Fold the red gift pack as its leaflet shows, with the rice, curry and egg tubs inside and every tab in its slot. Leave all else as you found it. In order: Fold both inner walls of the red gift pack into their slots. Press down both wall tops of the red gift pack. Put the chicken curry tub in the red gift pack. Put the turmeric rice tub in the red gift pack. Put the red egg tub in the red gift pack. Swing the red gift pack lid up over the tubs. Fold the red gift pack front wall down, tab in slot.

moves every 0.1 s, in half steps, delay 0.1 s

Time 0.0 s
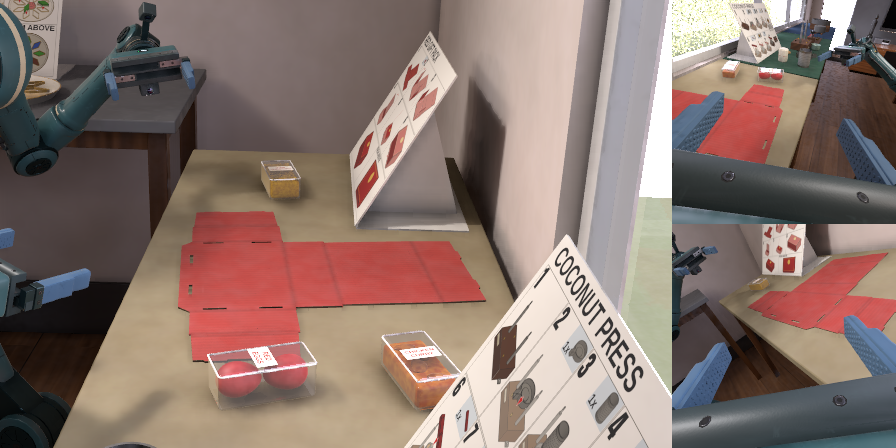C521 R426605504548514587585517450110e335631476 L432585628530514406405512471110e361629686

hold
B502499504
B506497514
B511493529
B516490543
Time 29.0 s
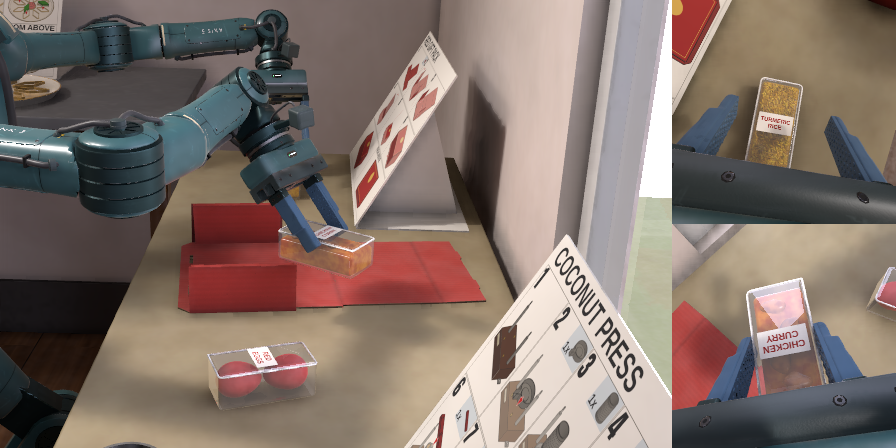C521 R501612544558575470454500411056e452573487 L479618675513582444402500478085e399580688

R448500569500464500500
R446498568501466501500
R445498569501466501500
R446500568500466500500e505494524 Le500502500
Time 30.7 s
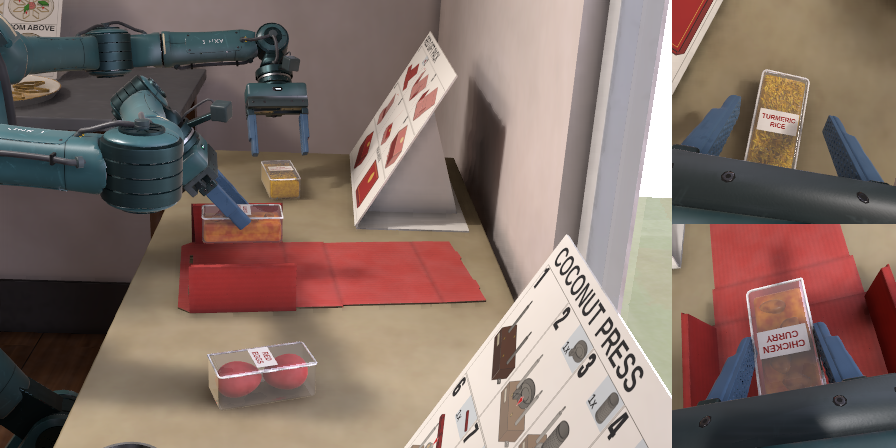C521 R473621579565576510515500401056e454577500 L480627676513582444403500477081e400583687

R499552499 L500528500500498500494
R500534500500500500510
R500516500500500500504 L500500500501500499494
hold
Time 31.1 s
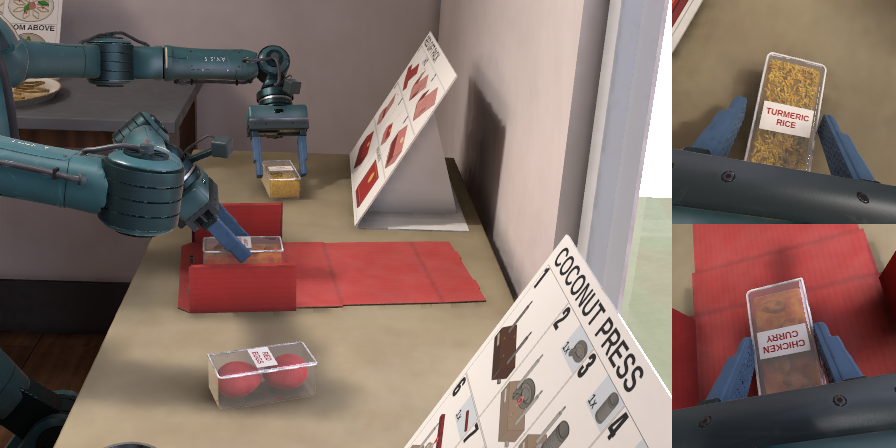C521 R473632579565576510515500401060e454584500 L480635676514582444403500476066e400586686

L500500500500500500494
hold
L500498500500500500494
hold
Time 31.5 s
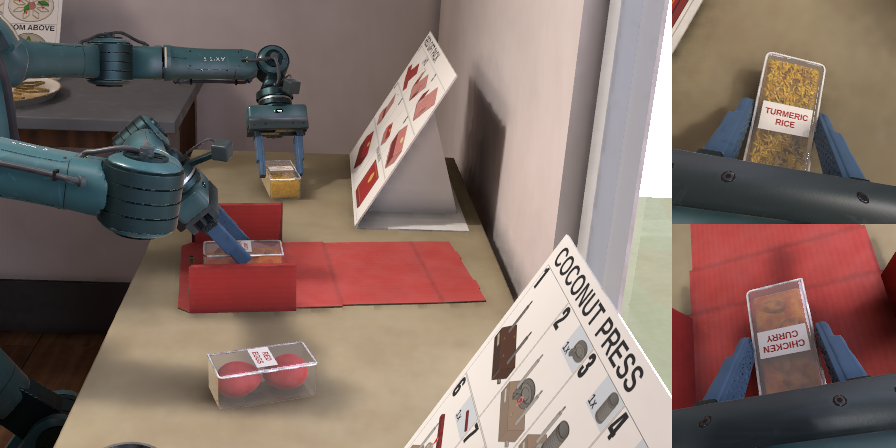C521 R473633579565576510515500401060e454584500 L480635676514582444403500476056e400586686

L500500500500500500494
hold
R500494500 L500492500
R499462499e503474500 L500458500
R500432494500500500503e504454493 L500420500
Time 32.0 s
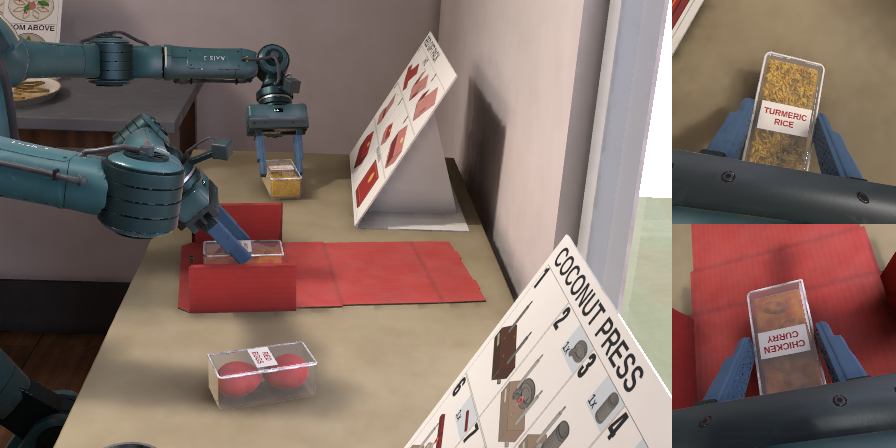C521 R473629579565576510515500401060e454582500 L480632676514582444403500476056e400585687

R505434472500498500500e499460466 L498404496500498500500
R509456447500496503503 L498412487500494500500
R514478425499494504500 L498440470500484500500
R516492410499492504503 L496472449500474500500
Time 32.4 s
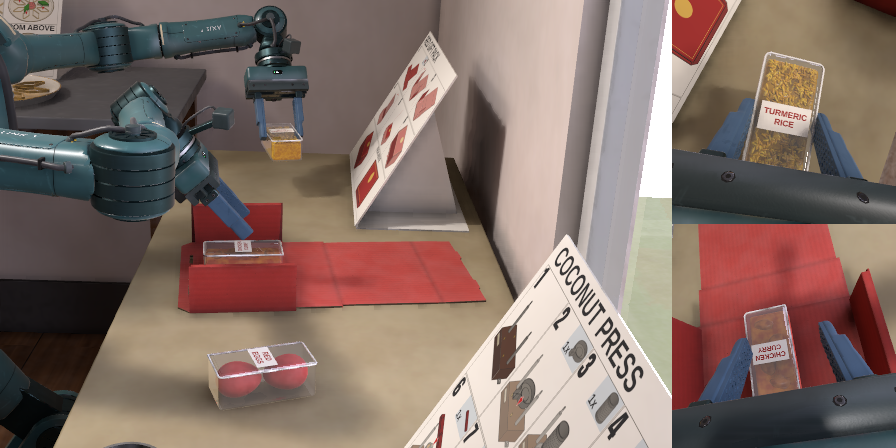C521 R475619571563576511517500401066e453576493 L480615674516582445404500472056e399580688

R517498403499492504500 L494492436500468500500
R517500401497492506503 L494496431500466500500
R516500402497492506500e442488398 L493498429499464499500
R517500403499492507504 L493500429497462500500
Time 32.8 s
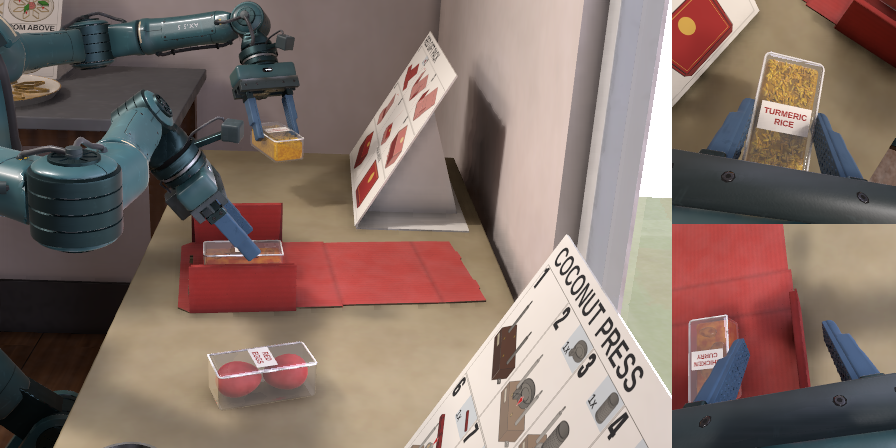C521 R479619547559579514524499403072e442574464 L479613658531582452415501447056e388580693

R519498402499492504500 L491500428497462500500
R517500401499492504503 L494500428500464500500
R516498402499492504500 L494498431500464500500
R519498402497494506503 L494498431499464499500
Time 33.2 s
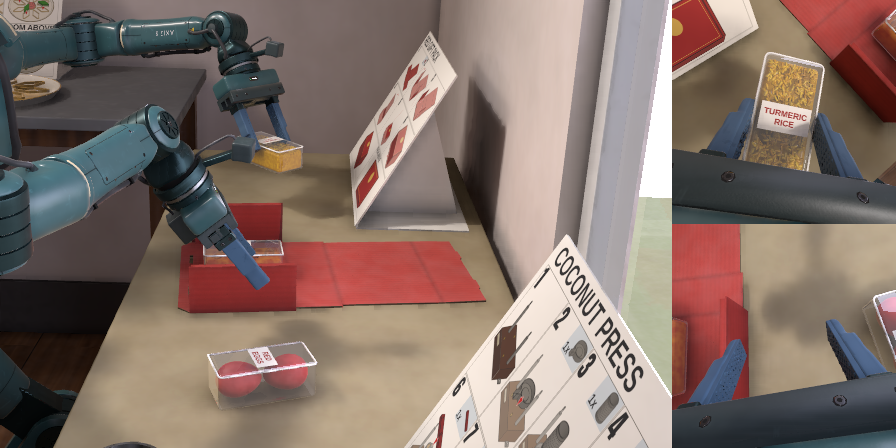C521 R483619526555582517530500405079e425574446 L477613642543582462433501426056e386579694

R517500401497494506500 L493498429499462499500
R517500401499492504503 L493498432499462501500e529494489
R517498403499492504500 L493500432499464501500e541494483
R516498408499492504500 L491500431500462500500e553496476
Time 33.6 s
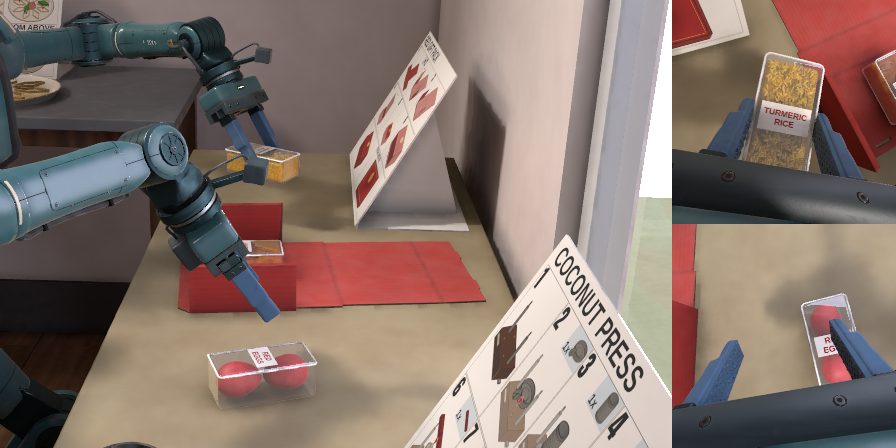C521 R486618507551584519535500406085e413574438 L476613629551582473453500412056e390579692

R510500443 L491500431499462499500
L491498434499462499500
R500498500 L491498434500462500500
R500500500499500501500 L490498432500464500500
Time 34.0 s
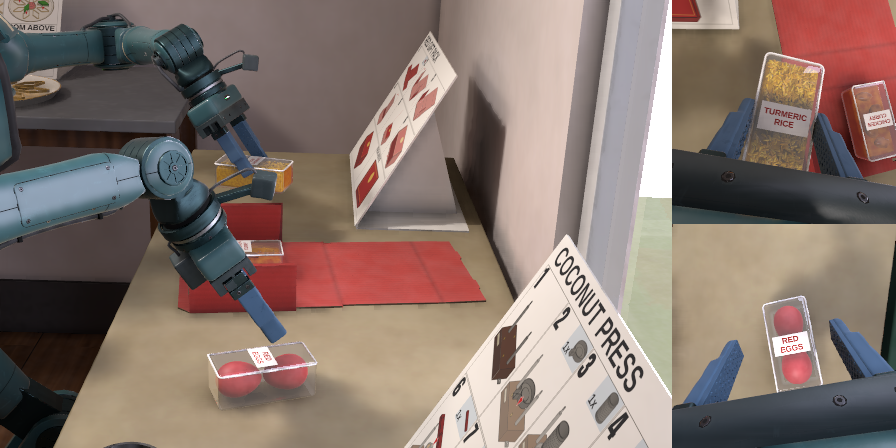C521 R488618497549585520538500407085e405574435 L474613614556582488480500402056e403578686

L490498430499464499500
L489500434499464499500
L492510445500470500500
L493520458500476500500
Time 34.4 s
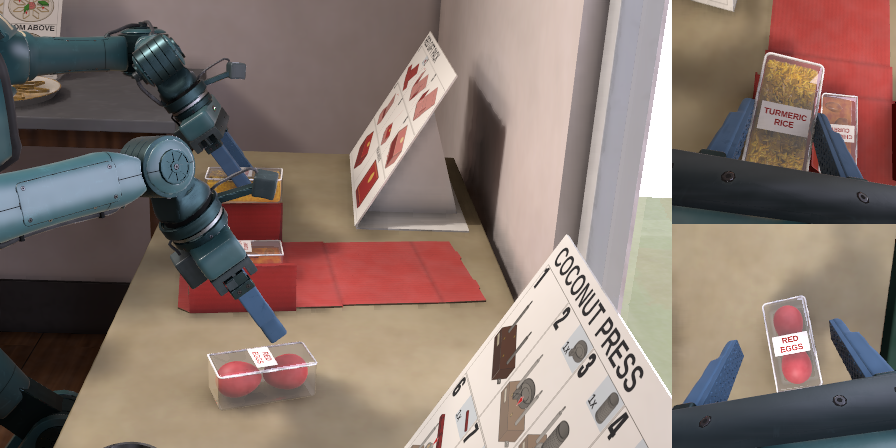C521 R488618497549585520538500407085e406574435 L471614598558582505508501400056e422579668

L497516477
hold
hold
R500544497500502500496 L500528500499500501500e497506503
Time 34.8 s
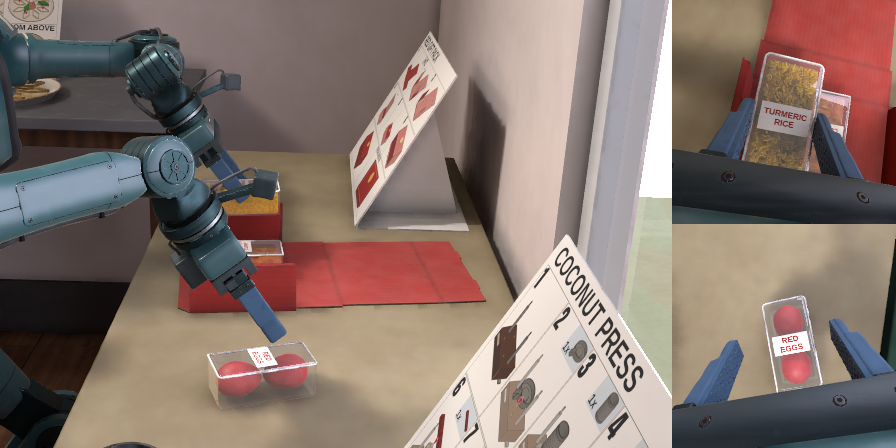C521 R488618497549585520538500407085e406574435 L471616595557582508514500401056e425580664

R500584497 L499558499
R500582497500502500494 L500568500500498500500
R500554500 L500564500
R499528499 L500550500
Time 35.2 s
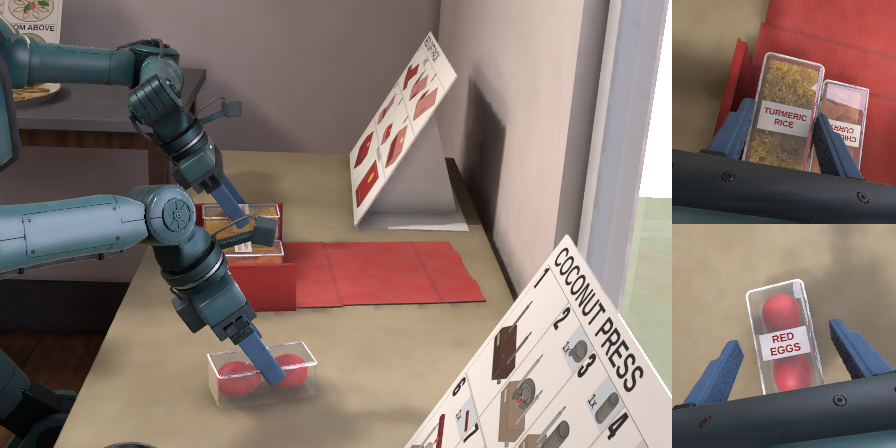C521 R488634496549585519536500407085e406576435 L471629595557582509515500401056e424586664

L500536500500500500510
R500500500500500500494 L500516500500500500504
hold
R500500500500500500494
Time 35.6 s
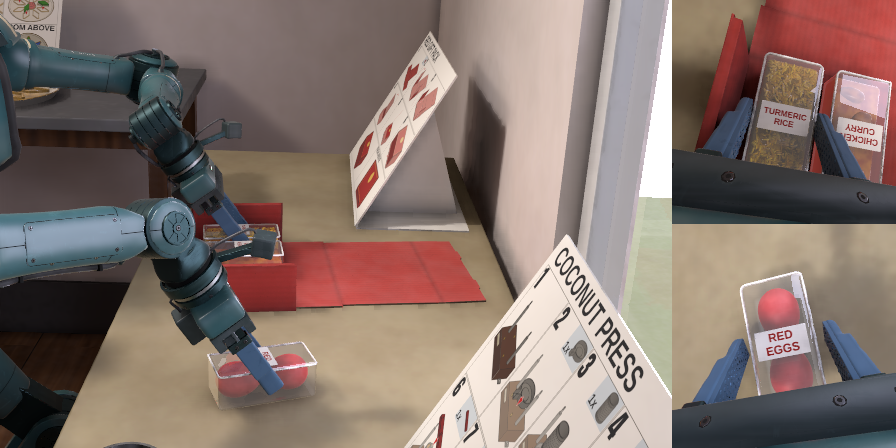C521 R488635496549585519536500407073e406577435 L471634595557582509515500401060e423589664

hold
R500500500500500500494
hold
R500500500500500500494
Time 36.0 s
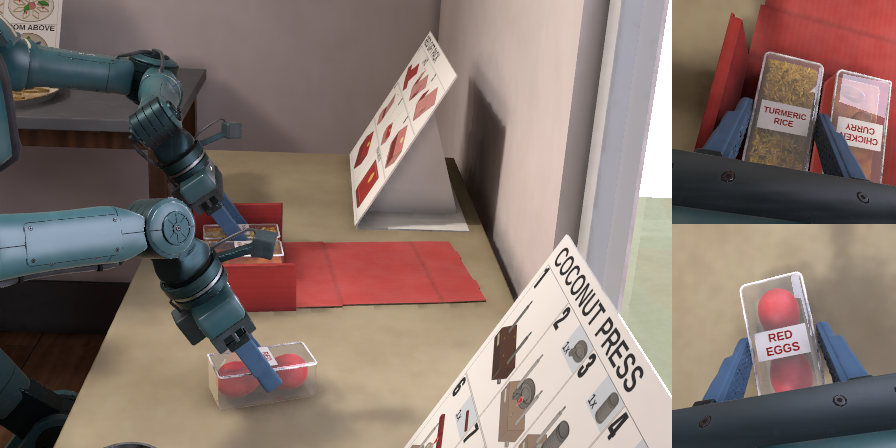C521 R488635496549585519536500407061e406577435 L471634595556582509515500401060e424589664

hold
R499494501500500500494 L500494500
R500462500 L499464501
R500426500 L497432506500500500497
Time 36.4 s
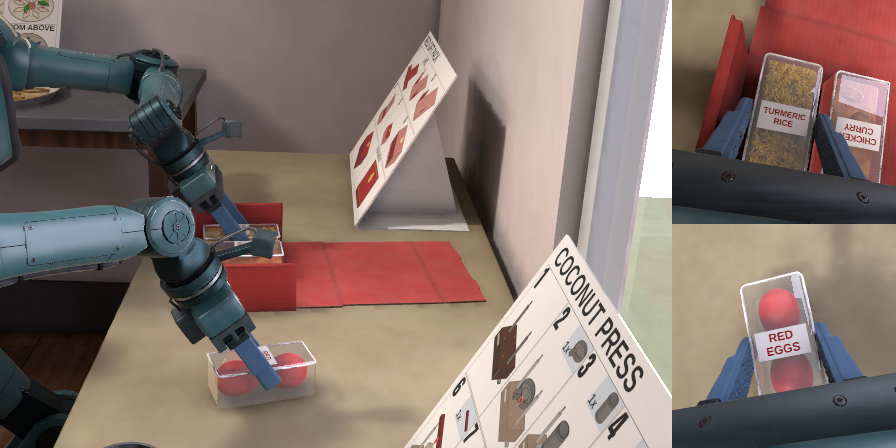C521 R488634496549585519536500407056e406577435 L471633595556582509515500401060e424588664

R499410501 L495432523
R499414507e504480501 L493450543500500500495
R495438531500502500500 L489470567
R490466560500506500500 L485486585500500500496
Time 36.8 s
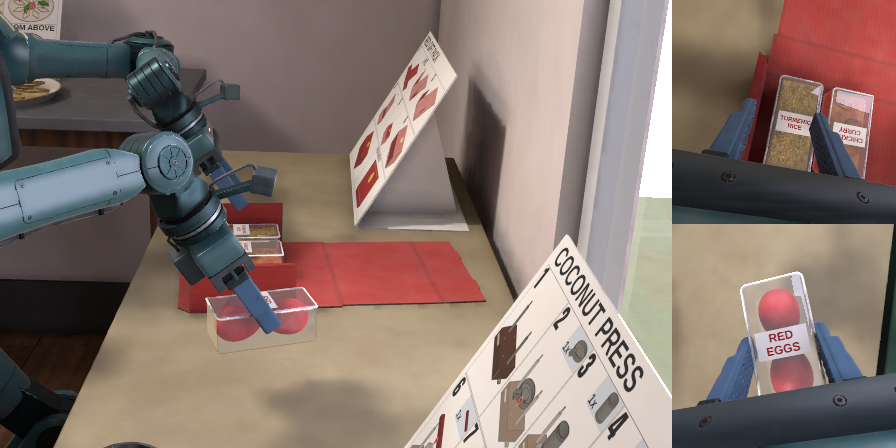C521 R488615498549585519536500407056e406573435 L470620601557582508515500401053e421582668

R486486581500508500500 L481496595
R482494591500508500500 L482494594500500500496
R481498595500508500500 L482494594
R483500597500510500500 L484494587
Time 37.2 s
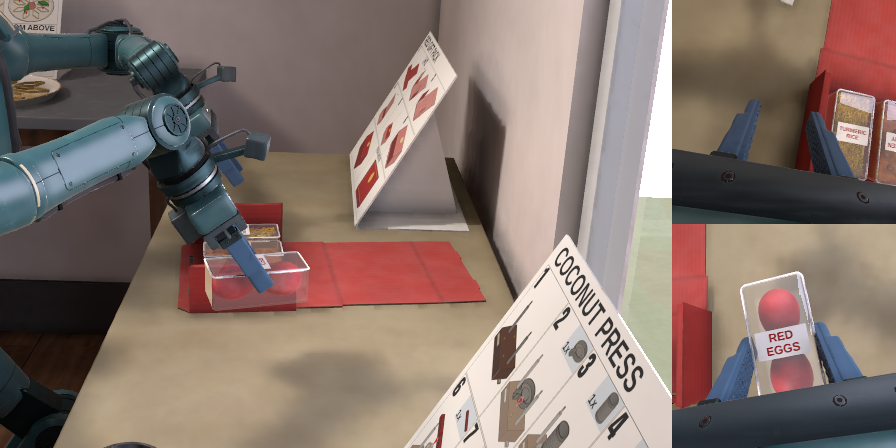C521 R484613515550585516530500405056e417573441 L466618622557582508515500401045e405580684

R484500595500510500500 L490496554
R481500595501508501500e572474569 Le483500509
R481502595501508501500e568470573 L501500501
R482498594500510500500e567486586
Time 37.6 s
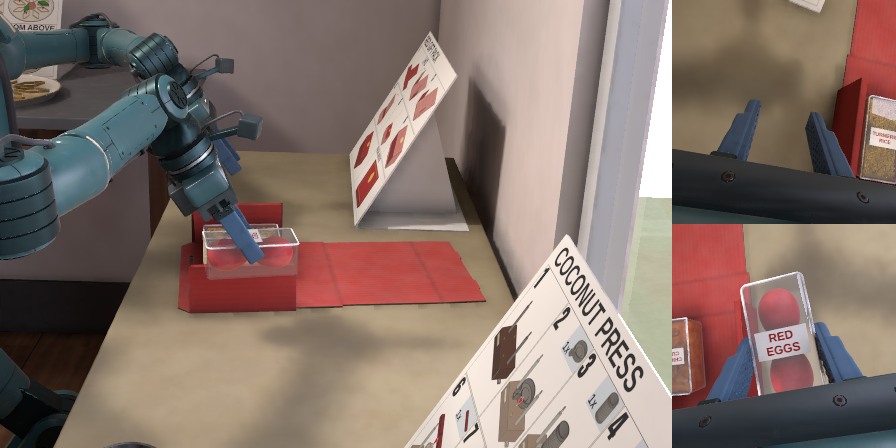C521 R480613536551585512524500403056e434571454 L464617631557582508514500401045e393579691

R481500595500510500500e563492596
R482502594501508499500e553492598
R486510575501506499500
R489520553501504501500
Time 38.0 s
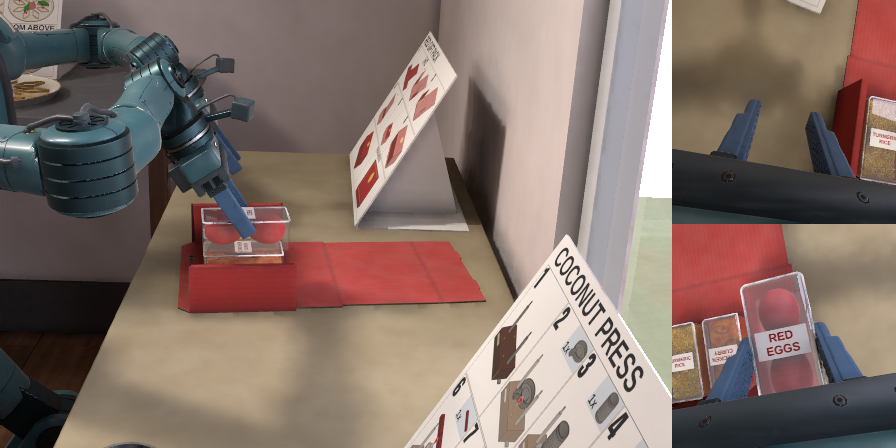C521 R476614558552585508516500401056e449568478 L464617632557582509515500401045e394579691

R494516527
R499504510
hold
hold
R500528500
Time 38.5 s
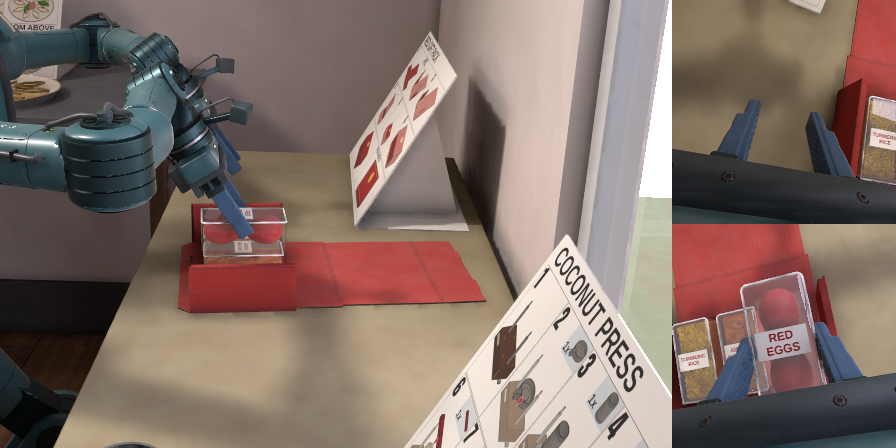C521 R475616562552585508515500401056e450570482 L464617632557582509515500401045e394579691

R500556500499502499500
R501568499
R500564500
R500552500
